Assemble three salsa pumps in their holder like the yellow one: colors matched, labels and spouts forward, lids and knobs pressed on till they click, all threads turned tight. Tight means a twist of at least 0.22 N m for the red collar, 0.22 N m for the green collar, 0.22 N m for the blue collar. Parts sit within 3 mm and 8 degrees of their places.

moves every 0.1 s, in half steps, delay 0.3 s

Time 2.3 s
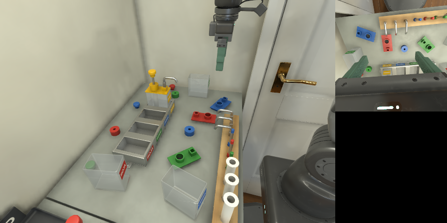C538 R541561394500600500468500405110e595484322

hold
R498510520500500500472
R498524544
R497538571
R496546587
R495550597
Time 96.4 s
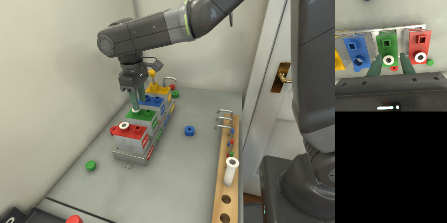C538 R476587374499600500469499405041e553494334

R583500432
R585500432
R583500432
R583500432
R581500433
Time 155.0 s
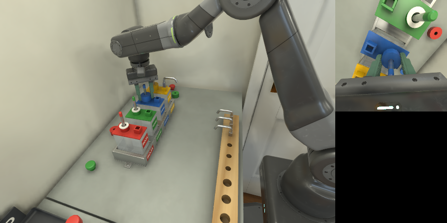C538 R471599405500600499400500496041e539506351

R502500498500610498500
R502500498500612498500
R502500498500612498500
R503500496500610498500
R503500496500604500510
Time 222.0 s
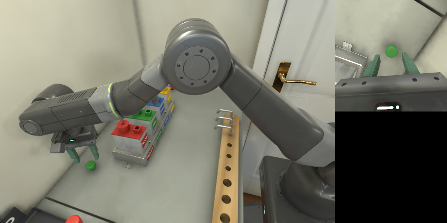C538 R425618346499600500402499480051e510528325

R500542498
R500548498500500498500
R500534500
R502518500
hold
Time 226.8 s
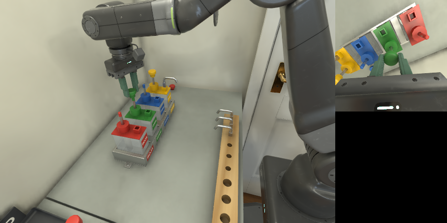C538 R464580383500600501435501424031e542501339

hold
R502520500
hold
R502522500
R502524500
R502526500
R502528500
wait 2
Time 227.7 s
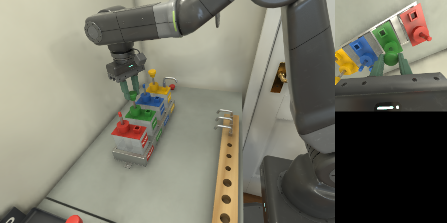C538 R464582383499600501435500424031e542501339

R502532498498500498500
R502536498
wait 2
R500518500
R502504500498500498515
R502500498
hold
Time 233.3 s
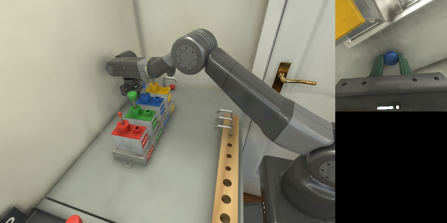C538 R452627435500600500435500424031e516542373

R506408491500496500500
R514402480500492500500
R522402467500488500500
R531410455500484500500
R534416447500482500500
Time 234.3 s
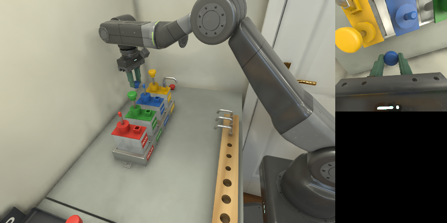C538 R462586419499600501451500413031e532515359

R534452447500480498500
R525484462500486500500
R514512480500492500500
R506516491
R503506496
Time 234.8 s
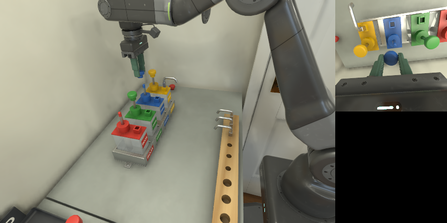C538 R471572406500600501468500405032e543503349

hold
hold
R502514498
R502530500
R502532500
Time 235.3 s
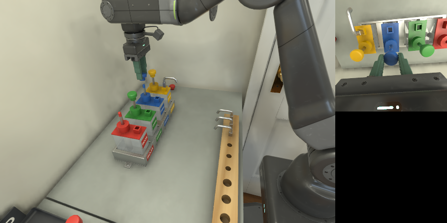C538 R471574405500600501469501405032e544502348

R502524498
R503522496
R502532498
R500542498
R500548498
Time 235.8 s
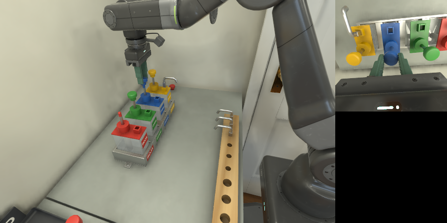C538 R471579405499600501469501405032e543503349

R500548498
hold
hold
R500536500
R500524500
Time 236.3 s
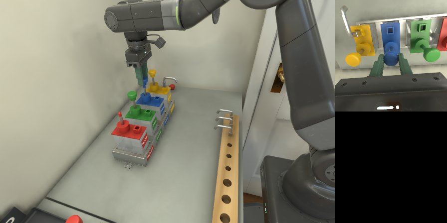C538 R471580405498600503469502405032e543502348

R500512500
R500498500
R502486498
R502474498
R504468499
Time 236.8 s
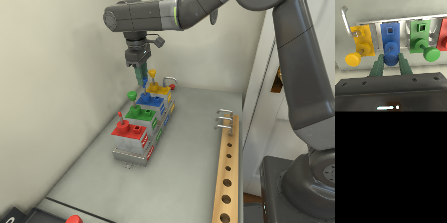C538 R471580405500600501469501405032e543503349

R502472498
R502482498
hold
hold
hold
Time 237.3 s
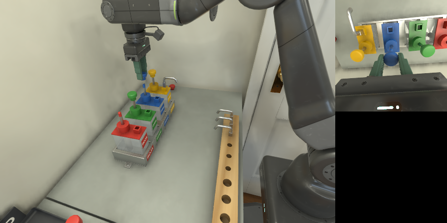C538 R471574406500600501469501405032e544502348

R502516498
R502532498498500500500
R500536498
R502526498
R502512498
hold
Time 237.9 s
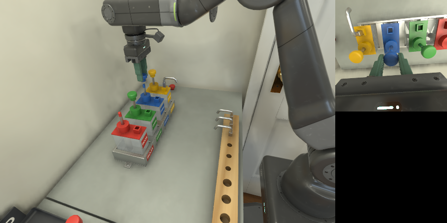C538 R471578406500600500469500405032e543503349

hold
R500500498
R500492498
R500492500
hold
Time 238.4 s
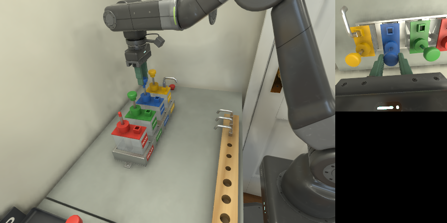C538 R471580406500600500469500405032e542503349

R502500500
R502506500
R502510498
R500510498
hold
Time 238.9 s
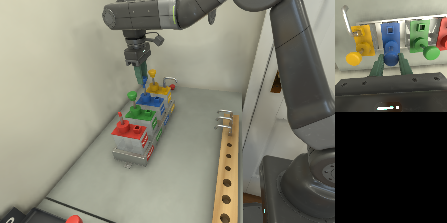C538 R471579406500600500469500405032e542503349

R502502498
hold
hold
R502508498
R502518498
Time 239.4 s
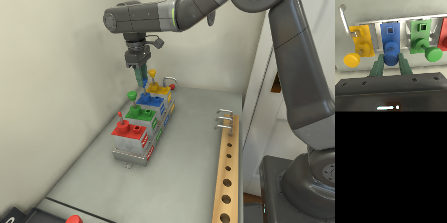C538 R471581406500600500469500405032e542504349

R502524498
R500532498
R498534498
R500534498
hold
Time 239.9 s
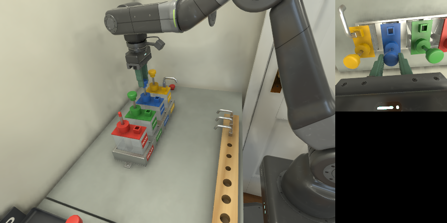C538 R471582406499600501469500405032e542503349

hold
R500518498
R498504498498500498514
R500502498
hold
R502500498
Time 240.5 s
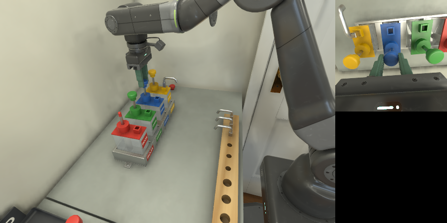C538 R471582406500600501469501405032e542504349

hold
hold
hold
R500476498
R502452500500502500506
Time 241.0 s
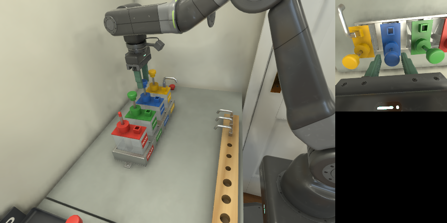C538 R471583406500600500469500405046e542504349

R508430512500506500500
R515424529500514500500
R523448555500524500500
R529482574500532500500
R534506583500536500500
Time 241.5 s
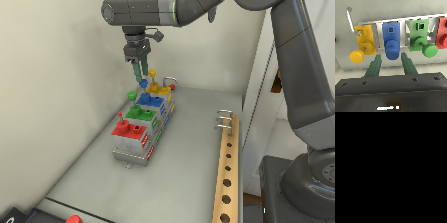C538 R472572408500600500466500406052e544503350

R536516584500536500500
R536522584500536502500
R534530583500538500500
R534540583502538500500
R534552581502536500500
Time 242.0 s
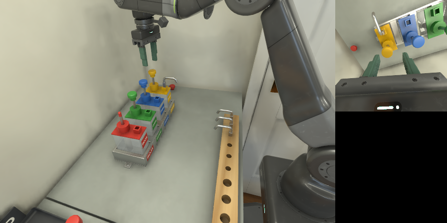C538 R480570428500600500440500420052e543508362

R533562575502534500500
R530568570500532500500
R527574566500530500500
R527578564502528500500
R527580562502528500500
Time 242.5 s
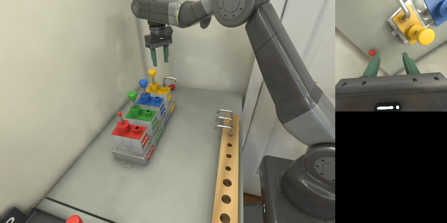C538 R489585452500600500415500447052e542518376

R527578562502528500500
R526580560500526500500
R521578553500524500500
R516566535502516500500
R509546518502508500500
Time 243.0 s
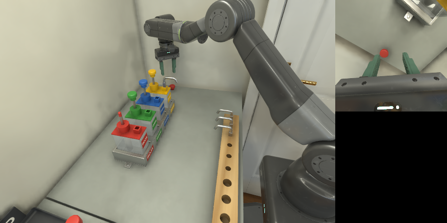C538 R496607470500600500404500471052e541531390

R505522505
hold
hold
hold
hold
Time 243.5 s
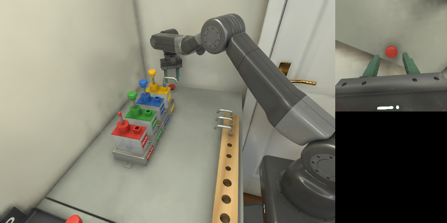C538 R499618475500600500402500479052e540538395

hold
hold
R501496496
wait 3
R500512498
R500526498500502500500
R500534498
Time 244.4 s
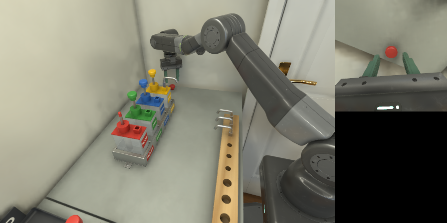C538 R499618475500600500402500479052e540538394

R500534498
R500530498
R500520498
R500508498
hold
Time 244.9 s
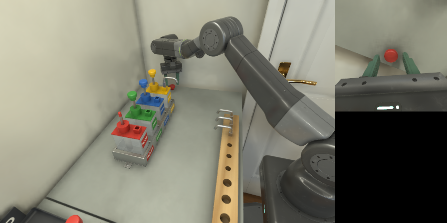C538 R498626475500600500402500480052e539541396

hold
R503498496500500500466
hold
hold
hold
R500494498
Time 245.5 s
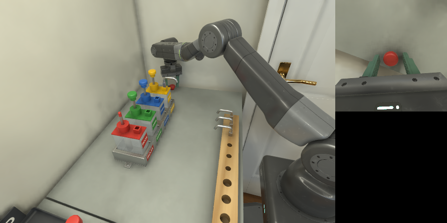C538 R498628475500600500402500480048e539541396

R500472498
R500446498
R499416494502498500500
R497398483500496500500
R490394466500492500500
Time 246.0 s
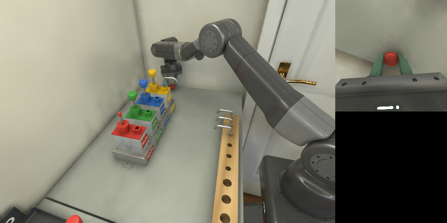C538 R498622475500600500402500480032e539540395

R483402446500488500500
R478410431500482500500
R475418422500480500500
R474422418500480500500
R472422418500480500500
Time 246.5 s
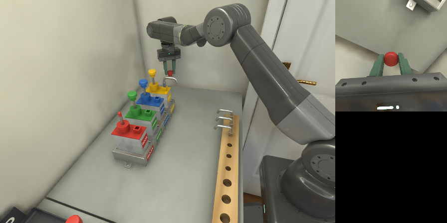C538 R495599467500600501404500473032e541526385

R472420418498478500500
R472424418498478500500
R473432416500478500500
R471444411500478500500
R469466403500476500500
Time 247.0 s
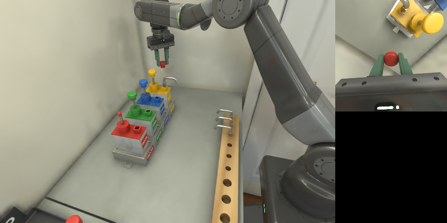C538 R487576444500600500412500452032e543512370

R464486396500472500500
R463496392498472500500
R465498390498472500500
R465500392500472500500
R465498392500472502500
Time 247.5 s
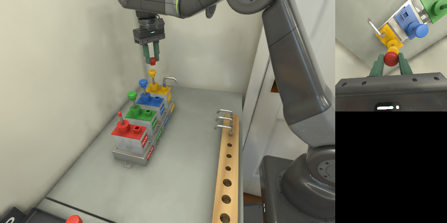C538 R477568418500600500426500433032e545504354

R463498392500472502500
R463498392500472500500
R463498392500472500500
R465500392498472500500
R466504394498472500500
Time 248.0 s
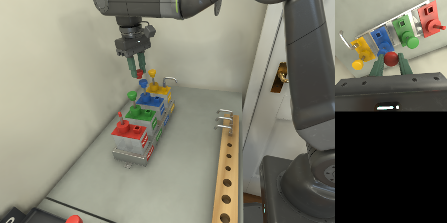C538 R467569389500600501446500416032e545499340

R467512401500474500500
R477524427500480502500
R487530459498488502500
R497520485
R501508496
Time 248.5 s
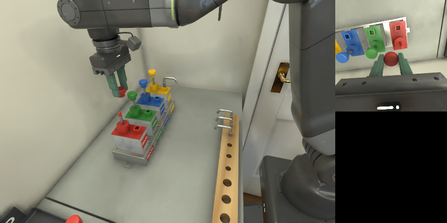C538 R458571365500600501466501406032e543499330

hold
hold
hold
hold
R504498503
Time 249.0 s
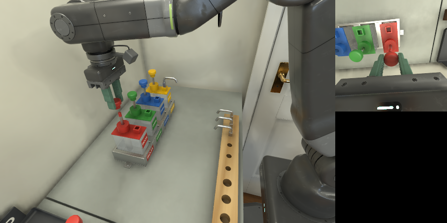C538 R457574361499600499469499405032e542499330

hold
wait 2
R502514500502500498500
R504530503
R504534501
R504528501
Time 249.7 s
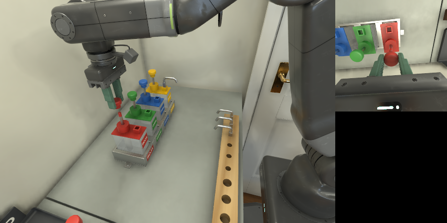C538 R457575362500600500469500405032e542499330

R502524498
R502526500
R502526500
R502534500
R502534500
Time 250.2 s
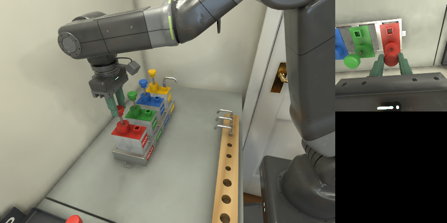C538 R457582362499600501469500405032e541500330

hold
hold
R502518500
R502504500501500496514
R502500502
hold
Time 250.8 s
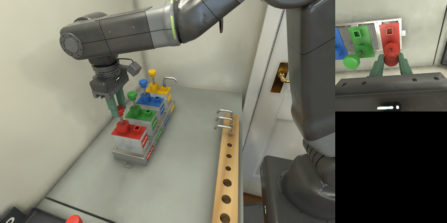C538 R457582362499600500469500405032e541500330

hold
R502500500500500500500
hold
hold
hold
